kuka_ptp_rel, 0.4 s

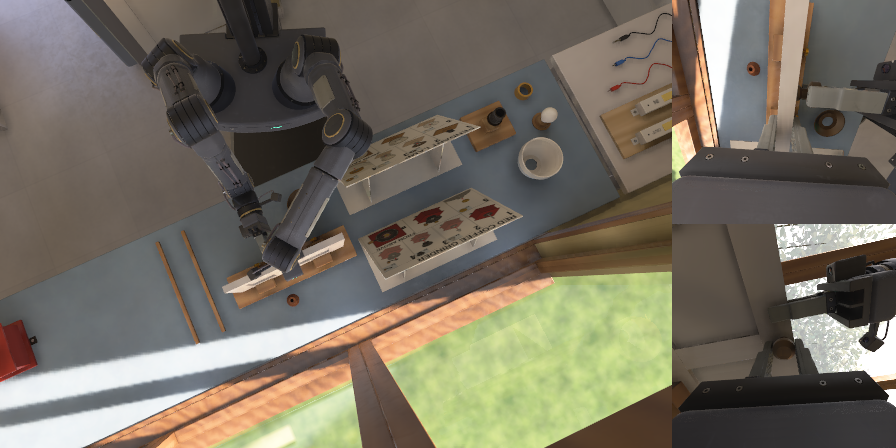R joints -38 64 -21 110 6 -73 -85, 593 42 242, 93 36 0, 3 -9 99, 30. L joints 0 57 32 59 135 -81 144, 607 97 242, 1 -2 -100, -93 -37 0, 19. Torso joints 588. Base. Camera 689 228 1520, -14 0 -99, 5 100 0

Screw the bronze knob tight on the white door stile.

R: PTP_REL {A1 13.30, A2 -2.47, A3 15.79, A4 0.04, A5 -4.35, A6 -0.52, A7 32.77}
R: GRIP(0.0)
L: PTP_REL {A1 0.01, A2 -0.03, A3 0.01, A4 0.06, A5 0.00, A6 0.02, A7 0.03}
L: GRIP(0.5)
